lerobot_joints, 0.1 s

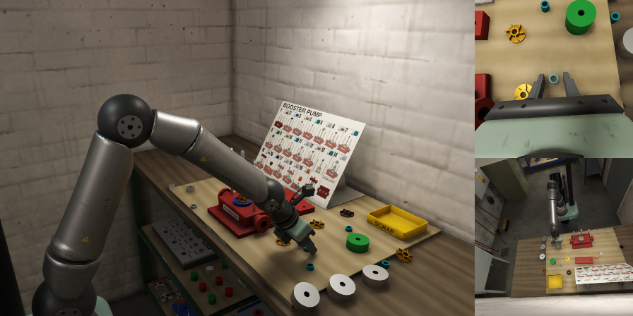R joints 4 19 -4 112 23 15 -28, 618 -57 29, 57 0 -82, 1 -100 0, 37. Torso joints 322. Base. Camera 27 -688 597, 48 80 -35, 85 -52 -1
{"j1.pos": 3.7, "j2.pos": 18.8, "j3.pos": -4.3, "j4.pos": 112.4, "j5.pos": 22.9, "j6.pos": 15.2, "j7.pos": -28.4, "grip.pos": 34, "t1.pos": 322.1, "forward.pos": 0.0, "left.pos": 0.0, "turn_left.pos": 0.0}

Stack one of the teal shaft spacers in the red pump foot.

{"j1.pos": 3.7, "j2.pos": 18.8, "j3.pos": -4.3, "j4.pos": 112.4, "j5.pos": 23.0, "j6.pos": 15.2, "j7.pos": -28.4, "grip.pos": 13, "t1.pos": 322.1, "forward.pos": 0.0, "left.pos": 0.0, "turn_left.pos": 0.0}
